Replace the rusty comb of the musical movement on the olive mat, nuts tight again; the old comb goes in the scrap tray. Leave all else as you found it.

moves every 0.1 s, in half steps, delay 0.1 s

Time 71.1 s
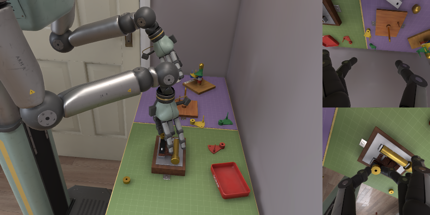C534 R503643422500600499561500421018t500480645i523587641m500516646r477580644e425590378 L515611481554584494510500599092t500556645i523398629m500446647r477398629e401588498

R498498499500396500500i500502499r500498501
R498498499500394500500
R498498499500394500500
R498498499500394500500
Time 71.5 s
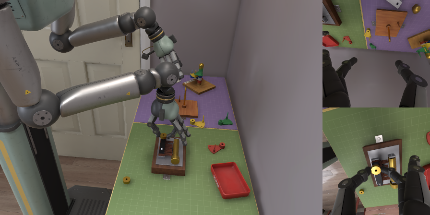C534 R503643422500600500599500488018t500481644i523585643m500517646r477578645e423590380 L515611481554584494510500599092t500556645i523398629m500446647r477398629e401588498

R498498499502394499500
R498498499502394501500
R498498499501394502500
R498498501500394500500
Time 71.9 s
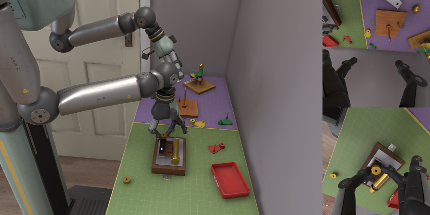C534 R503643422500600500578500563018t500481644i523587641m500517646r477578645e422590383 L515611481554584494510500599092t500556645i523398629m500446647r477398629e401588498

R498498501500392500500
R498498501500392500500
R498498501500396500500
R498498501502394499500e506498513
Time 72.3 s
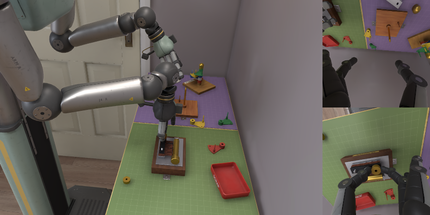C534 R503643422500600500510500600018t500481644i523587641m500517646r477578645e423589387 L515611481554584494510500599092t500556645i523398629m500446647r477398629e401588498

R498498501502392499500e502500506
R498498499500394500500e500500500
R498498501500392500500e502500499
R498498501500392500500e502500499
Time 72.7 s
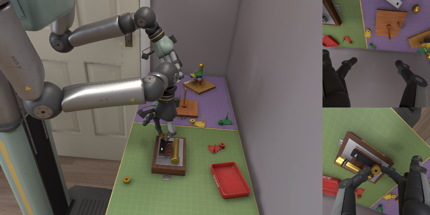C534 R503643421500600500435500576018t500481644i523587641m500517646r477578645e423589388 L515611481554584494510500599092t500556645i523398629m500446647r477398629e401588498

R498498499500392500500e500500500
R498498499500394500500e500500500
R498498499502398499500
R498498499502416499500e500498500
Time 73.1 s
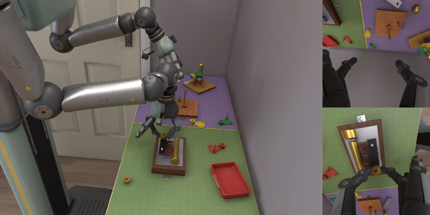C534 R503643421499600500400499506018t500481644i523587641m500517646r477578645e423589388 L515611481554584494510500599092t500556645i523398629m500446647r477398629e401588498

R496498501499440498500
R496498501499466498500
hold
hold
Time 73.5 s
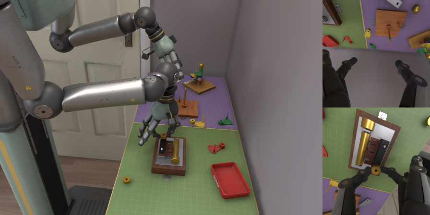C534 R503643421500600500405500468018t500481644i523587641m500517646r477578645e423589388 L515611481554584494510500599092t500556645i523398629m500446647r477398629e401588498

R498498499500504500500t500507498m500489497
R498498499500508500500t500503499i500501500m500496499
R498498501500510500500t500499500m500501500
R498500501500516500500
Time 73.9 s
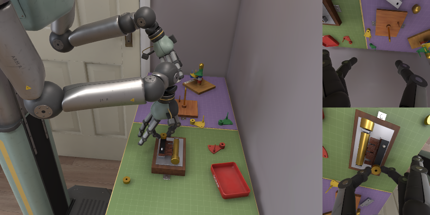C534 R503642421500600500404500472019t500480645i523587641m500517646r477578645e423589388 L515611481554584494510500599092t500556645i523398629m500446647r477398629e401588498

R498500499500550500500t500499500m500501500
R498498499500590500500m500501500
R498498499500610500500t500497500m500502500
R498498501500612500500m500502500
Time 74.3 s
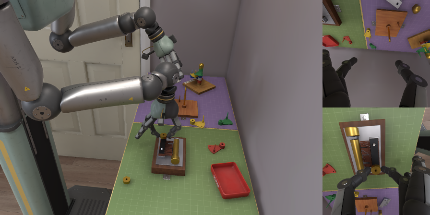C534 R503642422500600500402500518023t500478645i523588641m500519646r477578645e422589387 L515611481554584494510500599092t500556645i523398629m500446647r477398629e401588498

R498500501500612500500r500502499
R500498500498610499500i500507495m500502500r500513493
R499498498498612499500t500499500i500511492m500502500r500514492
R499498498500612500500i500511492r500514492
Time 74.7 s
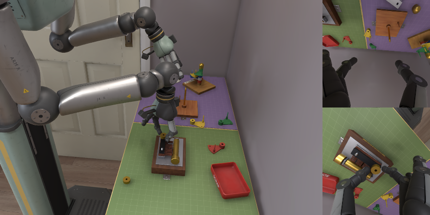C534 R503642422500600499448500585027t500476645i523591639m500521646r477585642e422590383 L515611481554584494510500599092t500556645i523398629m500446647r477398629e401588498

R498498501502610499500i500509493r500513491
R498498499500608500500r500510492
R499500498498610501500i500503497m500501500
R499500498500612500500r500504496
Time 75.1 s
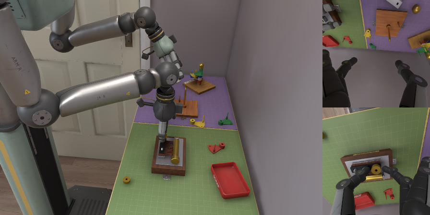C534 R503642422500600500528500596029t500476645i523601631m500522646r477599633e423590380 L515611481554584494510500599092t500556645i523398629m500446647r477398629e401588498

R499498498499610498500e519498486
R498498499499610498500i500504497r500504496
R498498499500610500500i500503498
R498498499500610500500i500503497
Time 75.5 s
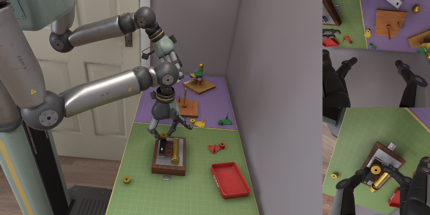C534 R503643422500600500590500544029t500476645i523601631m500523646r477598633e426589378 L515611481554584494510500599092t500556645i523398629m500446647r477398629e401588498

R499498498500610500500
R499498498500612500500r500506494
R498498499500612500500i500503497
R496500499500612500500
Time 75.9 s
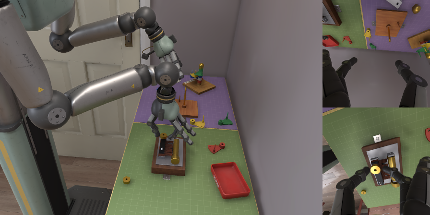C534 R503642421500600500593500463029t500476645i523600632m500523646r477598633e430588377 L515611481554584494510500599092t500556645i523398629m500446647r477398629e401588498

R498498499500612500500r500504496
R498498499498610501500
R498498499498610501500e512496499
R498500499500612500500e498500501
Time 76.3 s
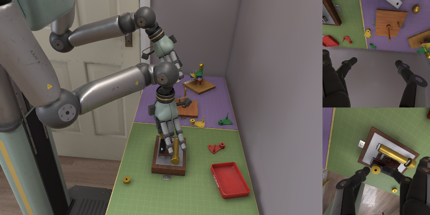C534 R503642421500600500534500406029t500476645i523600631m500523646r477599633e436587377 L515611481554584494510500599092t500556645i523398629m500446647r477398629e401588498

R496500499500610500500e498502501
R498498499499612498500r500504496e500500500
R498498499499612498500e500500500
R498498501500610500500e501500502
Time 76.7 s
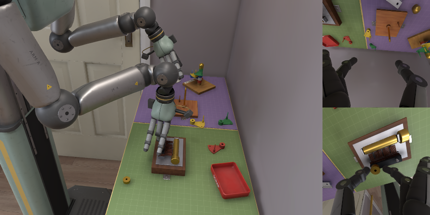C534 R503643421500600500454500411029t500476645i523600631m500523646r477598633e436587376 L515610481554584494510500599092t500556645i523398629m500446647r477398629e401588498

R498498501500612500500e502500501
R498498501500604500500t500501500i500502498m500499500e502498501
R498498499500562500500t500505500m500496500
R498498499500516500500
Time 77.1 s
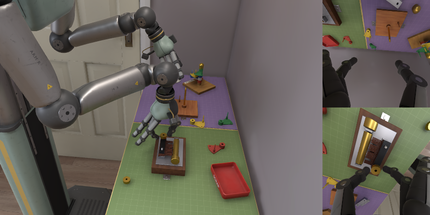C534 R503643422500600500405500468029t500476645i523600632m500523646r477598633e436587376 L515611481554584494510500599092t500556645i523398629m500446647r477398629e401588498

R498500499500496500500i500503497m500496500
R498500499500490500500t500501500i500503497m500499500
R496498499500488500500t500504499i500502498m500495499r500503497
R496498499500480500500t500507497i500499501m500490496r500499500
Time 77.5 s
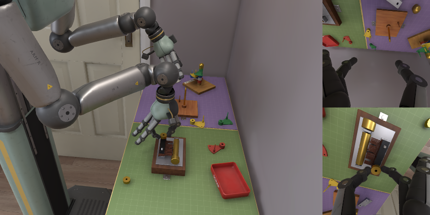C534 R503643421500600500406500466022t500479645i523599632m500519646r477598633e436587376 L515611481554584494510500599092t500556645i523398629m500446647r477398629e401588498

R498500499500446500500t500505498i500496504m500494498r500496503
R498498501502412499500t500506498i500494505m500494498r500496503
R498498501502396499500t500507498i500494505m500493498r500497502
R498498499500394500500t500508497i500494504m500491496r500498501
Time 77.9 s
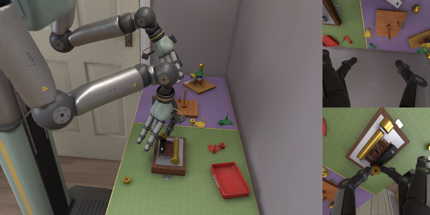C534 R503642421500600500432500427019t500480645i523594636m500517645r477591639e433588377 L515611481554584494510500599092t500556645i523398629m500446647r477398629e401588498

R498498499500392500500t500509497i500496503m500489496
R498498499500394500500r500501499
R498498499502394499500t500511497i500501499m500488496
R498498499502394499500
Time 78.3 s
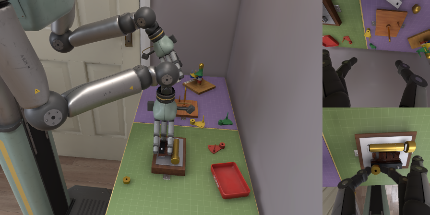C534 R503642422500600500505500400019t500480644i523588640m500516645r477585643e428589377 L515611481554584494510500599092t500556645i523398629m500446647r477398629e401588498

R498498499500394500500
R498498499500392500500i500497501m500487495
R498500499502392499500i500496502
R498500499502394499500i500495503
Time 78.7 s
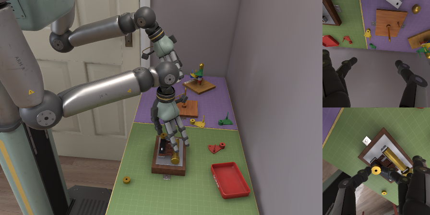C534 R503642422500600500575500434018t500481645i523587641m500517645r477584643e425590379 L515611481554584494510500599092t500556645i523398629m500446647r477398629e401588498

R498498499500394500500i500494503
R499498498500394500500
R499500498500394500500
R498500499500394500500i500497501
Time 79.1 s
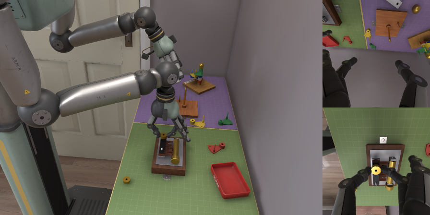C534 R503642422500600500600500508018t500481645i523580644m500517645r477584643e422590381 L515611481554584494510500599092t500556645i523398629m500446647r477398629e401588498

R498498499500394500500
R499498498502396501500
R498500501502392501500
R498500501500392500500
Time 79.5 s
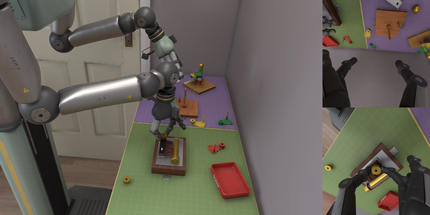C534 R503642422500600500564500577018t500481645i523578645m500517645r477584643e422590384 L515611481554584494510500599092t500556645i523398629m500446647r477398629e401588498

R498498501500392500500
R498498501500394500500
R498498501502394499500e505498511
R498498501502394499500
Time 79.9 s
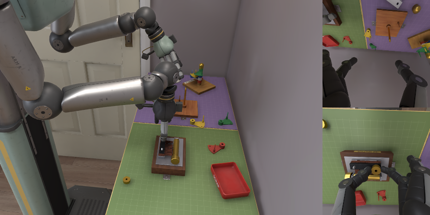C534 R503642422500600500489500599018t500481645i523578645m500517645r477584643e423589388 L515611481554584494510500599092t500556645i523398629m500446647r477398629e401588498

R498500501500394500500e502500499
R498500501500394500500e500500494
R498498501500394500500e499500498
R498498501502392499500e500500500
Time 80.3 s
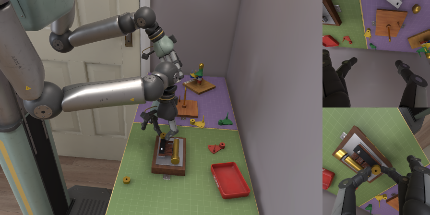C534 R503642421500600500421500561018t500481645i523578645m500517645r477584643e423589388 L515610481554584494510500599092t500556645i523398629m500446647r477398629e401588498

R498496501502394499500e498500501
R498496501500396500500e499500498
R498496501499414498500
R498496499499440498500
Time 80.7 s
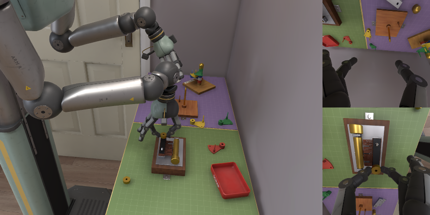C534 R503642421500600500401499489018t500481645i523578645m500517645r477584643e423589388 L515611481554584494510500599092t500556645i523398629m500446647r477398629e401588498

R498496499500468500500e498500501
hold
Rt500508497m500489497
Rt500505498m500494499
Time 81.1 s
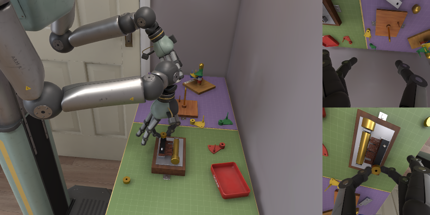C534 R503642421500600500405500468018t500481645i523578645m500517645r477584643e423589388 L515611481554584494510500599092t500556645i523398629m500446647r477398629e401588498

Rt500504498i500502499m500496499r500506496
Ri500504498r500507496
Rt500503499i500505498r500507495e498500492
Rr500506496
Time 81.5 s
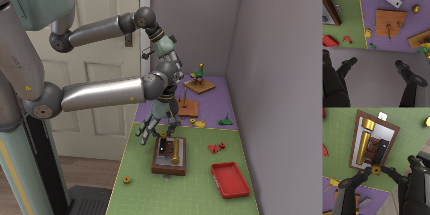C534 R503642421500600500405500469019t500481644i523580644m500518646r477588641e423589388 L515611481554584494510500599092t500556645i523398629m500446647r477398629e401588498

R498492499
R498484499t500504499i500501499m500494498r500499500
R490474494500504500500t500505499r500500499e487502504
R479468485500508500500r500500499
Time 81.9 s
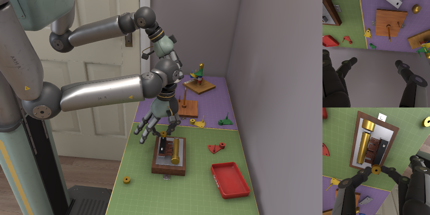C534 R503639421500600500405500469019t500481645i523583643m500518646r477590639e422589388 L515611481554584494510500599092t500556645i523398629m500446647r477398629e401588498

R457478466500516500500r500496502
R438492449500524500500i500501500r500494504
R425508438500530500500
R424518436500532500500
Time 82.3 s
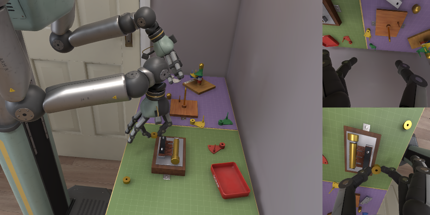C534 R493636413500600500402500483019t500481645i523584642m500518646r477587641e412590387 L515611481554584494510500599092t500556645i523398629m500446647r477398629e401588498

R427530437500530500500
R432540442500528500500i500501499r500500499
R446554455498522501500t500504499r500501499
R465570470498514501500i500502499r500502499
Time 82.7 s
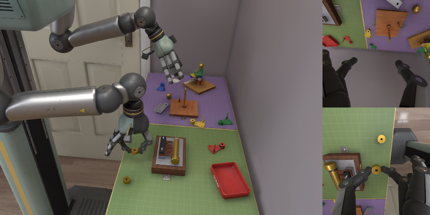C534 R478644400500600500400500505019t500481645i523585642m500518646r477584642e394590380 L515610481554584494510500599092t500556645i523398629m500446647r477398629e401588498

R482568486r500502499
R493554496m500493498
R498534499t500505498i500498501m500492497r500498501
R498518501t500504499m500495499
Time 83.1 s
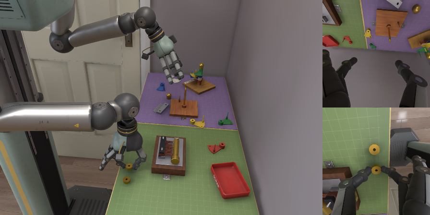C534 R475657397499600500400499509019t500481645i523587641m500518646r477586641e391589370 L515611480554584494510500599092t500556645i523398629m500446647r477398629e401588498

R498508501t500502499i500499500m500498499r500499500
R498502501t500499500i500502499m500501500r500501499
Ri500502499
Rt500499500m500501500
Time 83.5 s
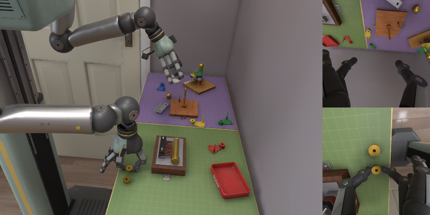C534 R475659398499600500400499509021t500480645i523586641m500519646r477585641e392589369 L515610481554584494510500599092t500556645i523398629m500446647r477398629e401588498

Rt500499500m500501500r500501500
Rt500497500m500502500
Rt500494500m500504500
Rt500494500m500503500
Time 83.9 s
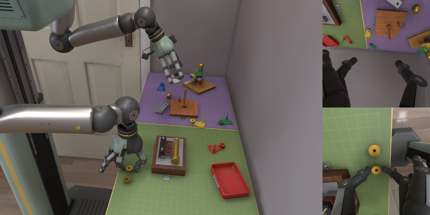C534 R475659398499600500400499509024t500479645i523587641m500520646r477587641e392589369 L515611481554584494510500599092t500556645i523398629m500446647r477398629e401588498

Rt500496500
Rt500499500
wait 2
R498488501
R498472501499502498500t500498500i500504498m500502500r500503498
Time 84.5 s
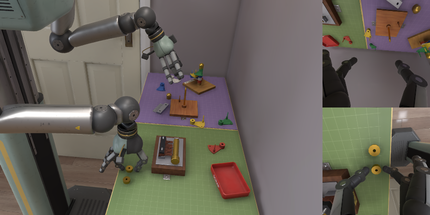C534 R475659398499600500400499509031t500474645i523587641m500523646r477587641e392589369 L515611481554584494510500599092t500556645i523398629m500446647r477398629e401588498

R500450500499506498500t500495500i500509494m500506500r500509494
R502432501499514498500t500492500i500511492m500509500r500512492
R506438507501544496500t500489500i500510492m500511500r500511492
R511456509502578491500t500488500i500508494m500512500r500508494
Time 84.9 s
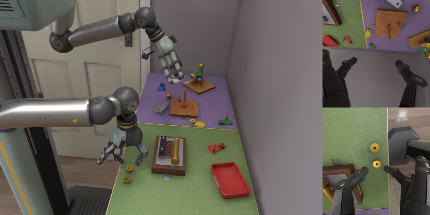C534 R475649398501600500401501514039t500471645i523594636m500528646r477594636e389589373 L515610480554584494510500599092t500556645i523398629m500446647r477398629e401588498

R516470512503594489500t500487500i500505496m500512500
R517478510505596488500t500487500m500512500
R517484510507594488500t500487500i500501499m500512500r500501499
R518484512509594487500t500487500m500512500r500501499
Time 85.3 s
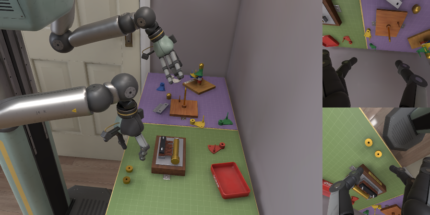C534 R478642400508600499429506570066t500458645i523602630m500541647r477602630e390589367 L515611481554584494510500599092t500556645i523398629m500446647r477398629e401588498

R516486512511596489500t500490500m500510500
R514488513513596488500m500506500
R514490513513594488500
R515490510517594487500
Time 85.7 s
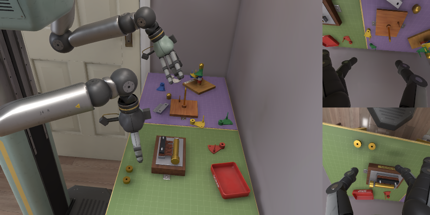C534 R482639403516599499493502600090t500446645i523602629m500554647r477602629e396588357 L515611481554584494510500599092t500556645i523398629m500446647r477398629e401588498

R515492510519594486500
R516494512521594486500
R516496512523592487500
R516496512525592487500
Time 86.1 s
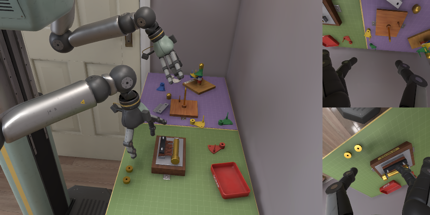C534 R486637405524597498558487580092t500444645i523602629m500554647r477602629e405587348 L515611480554584494510500599092t500556645i523398629m500446647r477398629e401588498

R516496512525592487500
R516498512527592486500
R516500512529590486500e544498500
R516500512531590485500e538500510
